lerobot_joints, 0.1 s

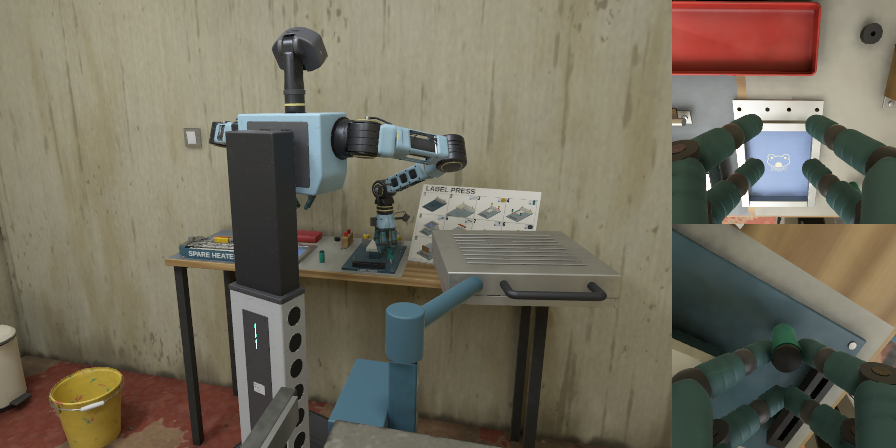R joints 80 40 -116 114 -111 67 30, 354 -139 921, -3 -4 -100, -64 -77 5, 12, tips 19 -13 129, 19 15 130, -19 5 126, -19 -4 127. L joints 89 71 -104 120 -98 77 -20, 399 280 1030, 0 0 -100, 34 -94 0, 29, tips 19 22 131, 19 -23 131, -19 -23 131, -19 22 131. Torso joints 845. Base. Camera -1045 -942 1426, 78 57 -25, 59 -81 -2
{"right_j1.pos": 79.7, "right_j2.pos": 40.4, "right_j3.pos": -115.6, "right_j4.pos": 114.5, "right_j5.pos": -110.7, "right_j6.pos": 67.4, "right_j7.pos": 30.3, "right_grip.pos": 11, "right_thumb_x.pos": 18.5, "right_thumb_y.pos": -12.9, "right_thumb_z.pos": 128.9, "right_index_x.pos": 18.6, "right_index_y.pos": 15.3, "right_index_z.pos": 130.4, "right_middle_x.pos": -18.6, "right_middle_y.pos": 4.5, "right_middle_z.pos": 126.2, "right_ring_x.pos": -18.6, "right_ring_y.pos": -4.3, "right_ring_z.pos": 126.6, "left_j1.pos": 88.6, "left_j2.pos": 71.3, "left_j3.pos": -103.8, "left_j4.pos": 120.3, "left_j5.pos": -98.4, "left_j6.pos": 77.0, "left_j7.pos": -20.1, "left_grip.pos": 26, "left_thumb_x.pos": 18.6, "left_thumb_y.pos": 22.4, "left_thumb_z.pos": 130.9, "left_index_x.pos": 18.6, "left_index_y.pos": -22.6, "left_index_z.pos": 131.1, "left_middle_x.pos": -18.6, "left_middle_y.pos": -22.5, "left_middle_z.pos": 131.0, "left_ring_x.pos": -18.6, "left_ring_y.pos": 21.9, "left_ring_z.pos": 130.9, "t1.pos": 844.6, "forward.pos": 0.0, "left.pos": 0.0, "turn_left.pos": 0.0}

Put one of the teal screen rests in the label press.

{"right_j1.pos": 79.1, "right_j2.pos": 40.0, "right_j3.pos": -115.8, "right_j4.pos": 113.7, "right_j5.pos": -111.3, "right_j6.pos": 66.8, "right_j7.pos": 30.3, "right_grip.pos": 0, "right_thumb_x.pos": 18.5, "right_thumb_y.pos": 20.2, "right_thumb_z.pos": 106.9, "right_index_x.pos": 18.6, "right_index_y.pos": -33.6, "right_index_z.pos": 79.5, "right_middle_x.pos": -18.6, "right_middle_y.pos": -33.3, "right_middle_z.pos": 88.2, "right_ring_x.pos": -18.6, "right_ring_y.pos": 33.7, "right_ring_z.pos": 86.6, "left_j1.pos": 88.5, "left_j2.pos": 71.4, "left_j3.pos": -103.8, "left_j4.pos": 120.3, "left_j5.pos": -98.4, "left_j6.pos": 77.0, "left_j7.pos": -20.1, "left_grip.pos": 26, "left_thumb_x.pos": 18.6, "left_thumb_y.pos": 22.3, "left_thumb_z.pos": 130.9, "left_index_x.pos": 18.6, "left_index_y.pos": -23.1, "left_index_z.pos": 131.0, "left_middle_x.pos": -18.6, "left_middle_y.pos": -21.8, "left_middle_z.pos": 131.1, "left_ring_x.pos": -18.6, "left_ring_y.pos": 21.8, "left_ring_z.pos": 130.9, "t1.pos": 844.6, "forward.pos": 0.1, "left.pos": 0.0, "turn_left.pos": 0.0}
